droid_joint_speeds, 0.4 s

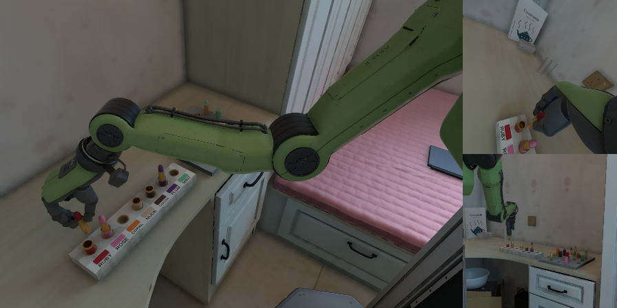R joints 36 -12 65 -66 -16, 662 -19 127, -1 0 -100, 94 34 -1, 7, tips 15 36 124, 24 58 126, 6 57 125, -10 43 56. Torso joints 767. Camera 370 276 601, 5 -74 -67, -99 -12 6

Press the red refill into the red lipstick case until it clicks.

[0.00, -0.02, -0.15, 0.15, -0.03, 1.00, 0.000, -0.005, 0.002, -0.002, 0.001, 0.000, 0.001, 0.000, 0.000, 0.000, 0.000, 0.000, 0.000]
